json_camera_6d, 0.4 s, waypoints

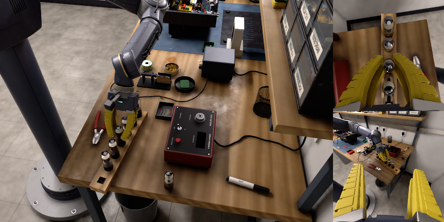R -483 16 616, 85 -3 52, 37 74 -56, 110. L -160 84 936, -15 94 30, -97 -20 14, 21. Camera 1609, 0 -70 -72
{"right": {"position": [-0.483, 0.016, 0.616], "rotation": [0.370, -0.673, -0.640, 0.371, 0.739, -0.563], "gripper": 0.110}, "left": {"position": [-0.160, 0.084, 0.936], "rotation": [-0.188, 0.276, -0.943, -0.971, -0.197, 0.136], "gripper": 0.021}}

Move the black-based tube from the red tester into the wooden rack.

{"right": {"position": [-0.483, 0.016, 0.616], "rotation": [0.370, -0.674, -0.640, 0.371, 0.739, -0.563], "gripper": 0.110}, "left": {"position": [-0.160, 0.089, 0.941], "rotation": [-0.188, 0.275, -0.943, -0.971, -0.196, 0.136], "gripper": 0.000}}
